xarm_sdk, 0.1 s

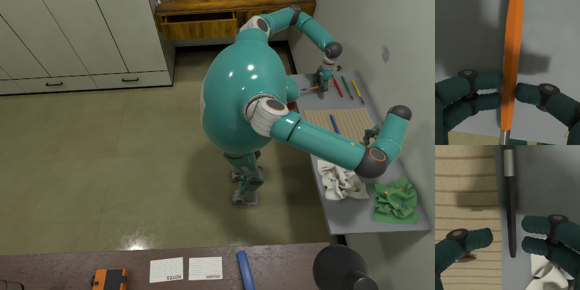R 506 -194 886, 0 0 -100, 2 -100 0, 26, tips 0 -22 129, 12 21 131, -12 21 131. L 388 201 865, 1 -1 -100, 16 -99 1, 10, tips 0 15 129, 12 -12 130, -12 -13 130. Base. Camera -124 -741 1840, -3 53 -85, 100 -2 -5
right.set_servo_cartesian([506.4, -194.3, 885.6, -179.9, 0.1, 1.4])
right.set_gripper_position(177)
right.move_thumb(0.0, -22.4, 129.4)
right.move_index(11.5, 20.9, 131.0)
right.move_middle(-11.5, 20.9, 131.0)
left.set_servo_cartesian([388.1, 201.2, 865.3, 179.4, -0.2, 9.3])
left.set_gripper_position(68)
left.move_thumb(0.0, 14.9, 129.3)
left.move_index(11.5, -12.1, 130.3)
left.move_middle(-11.5, -12.5, 130.1)
base.move(0.0, 0.0, 0.0)

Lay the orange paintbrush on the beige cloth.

right.set_servo_cartesian([506.4, -194.2, 885.3, -179.9, 0.1, 1.4])
right.set_gripper_position(174)
right.move_thumb(0.0, -22.8, 129.4)
right.move_index(11.5, 20.8, 130.3)
right.move_middle(-11.5, 20.8, 130.3)
left.set_servo_cartesian([389.1, 183.9, 870.3, 178.9, -0.1, 15.5])
left.set_gripper_position(0)
left.move_thumb(0.0, 11.9, 128.1)
left.move_index(11.5, -9.4, 129.2)
left.move_middle(-11.5, -10.7, 129.9)
